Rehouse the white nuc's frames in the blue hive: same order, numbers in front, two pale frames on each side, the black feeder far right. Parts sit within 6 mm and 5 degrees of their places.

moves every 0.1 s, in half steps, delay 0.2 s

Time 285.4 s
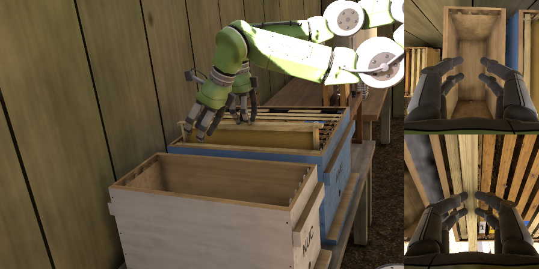C519 R523604557501600500546499589011t518487644i518514645m482514645r482484646e600535554 L490587499455587523546500589030t518523647i518477646m482477647r482523646e592551468

R504542501
R502528500
R504526501
R502516500
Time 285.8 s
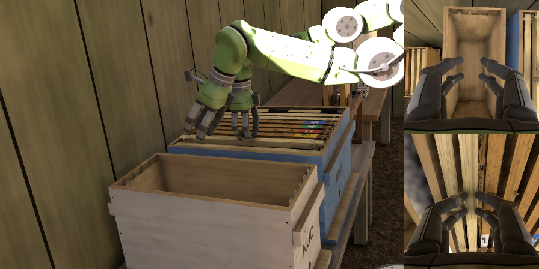C519 R523616557501600500546500589011t518487644i518514645m482514645r482484646e599540554 L490587499455587523546500589030t518523647i518477646m482477647r482523646e592551468

R502510498
hold
hold
hold
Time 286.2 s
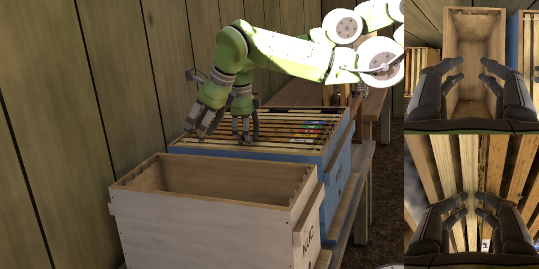C519 R523619557500600500546500589011t518487644i518514645m482514645r482484646e599541554 L491587499455587523546500589030t518523647i518477646m482477647r482523646e592551468

Rt500520489i500467480m500468480r500535479
Rt500510496i500481491m500481491r500521491
R504502499t500497501i500500499m500500499r500503499
Rt500493502i500507501m500507501r500495501
R504500499t500491503i500508502m500508502
R504496499500500500500t500491503i500507502m500507502r500494501
R504490501t500495502i500502501m500502501r500495501
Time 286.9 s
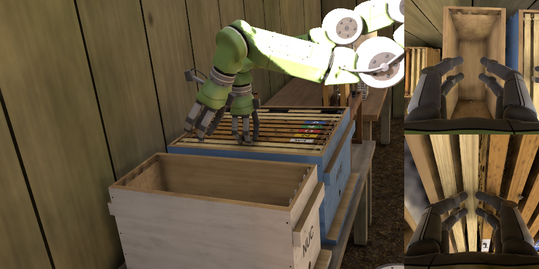C519 R523619557500600500546500589017t518484645i518517645m482517645r482483646e599541554 L490587499456587523546500589030t518523647i518477646m482477647r482523646e592551468

R504482501t500498501r500499501e502500500
R504468501t500501500r500501500e502498500
R504454501t500502499
R503430503t500502499
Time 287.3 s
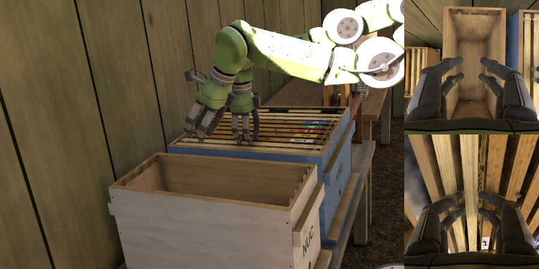C519 R523617557500600500546500589028t518477648i518521647m482521647r482478647e599541554 L490587499455587523546500589030t518523647i518477646m482477647r482523646e592551468

R508416508
R512404513500500502500
R517406518501500504500
R520418519507500514500
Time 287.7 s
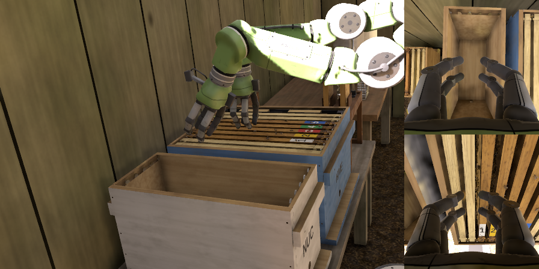C519 R524602558499600500546500589025t518479647i518521647m482521647r482479647e601537554 L490587499456587523546500589030t518523647i518477646m482477647r482523646e592551468

R522432519513500523500
R527430524518500529500e569526495 Le498498502
R532416530518500531500e571522495
R535408534518500531500
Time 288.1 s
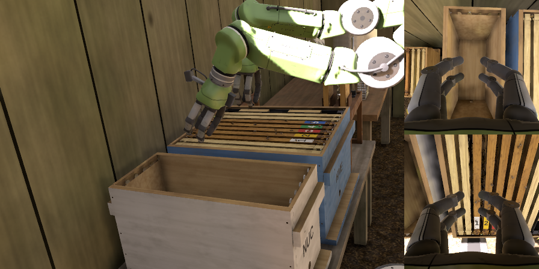C519 R527586562487599506546501589025t518479647i518520647m482521647r482479647e610536554 L490587499456587523546500589030t518523647i518477646m482477647r482523646e592551468

R535408536516500530500
R532416534514502528500
R527428528513500523500
R518450518509500516500
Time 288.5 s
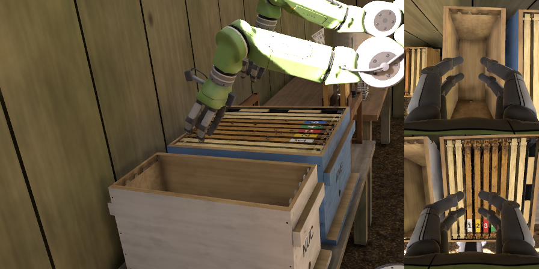C519 R533567569465592517545500589025t518479647i518520647m482521647r482479647e625539553 L491587499456587523546500589030t518523647i518477646m482477647r482523646e592550468

R512470511506500510500
R507486506
hold
R502498500
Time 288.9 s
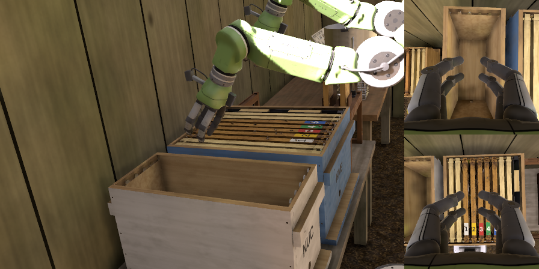C519 R536558573455587523546500589025t518479647i518520647m482521647r482479647e631540553 L491587499456587523546500589030t518523647i518477646m482477647r482523646e592550468

hold
hold
hold
R504500501
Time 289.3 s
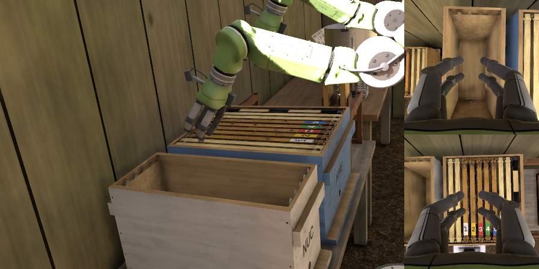C519 R536558573456587523546500589025t518479647i518520647m482521647r482479647e632540553 L490587499456587523546500589030t518523647i518477646m482477647r482523646e592550468

hold
R504500501
hold
hold
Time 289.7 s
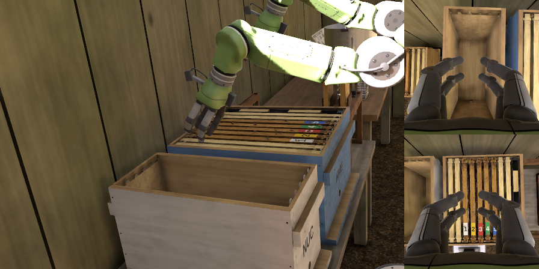C519 R536558573456587523546500589025t518479647i518520647m482521647r482479647e632540553 L490587499455587523546500589030t518523647i518477646m482477647r482523646e592550468

hold
hold
hold
hold
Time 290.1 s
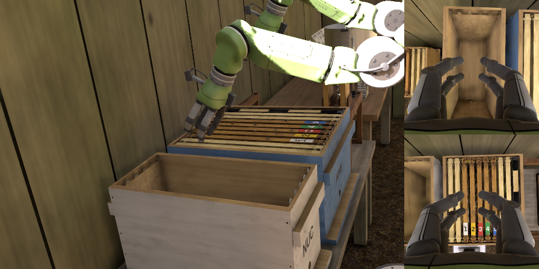C519 R536558573456587523546500589025t518479647i518520647m482521647r482479647e632540553 L490587499455587523546500589030t518523647i518477646m482477647r482523646e592550468

done
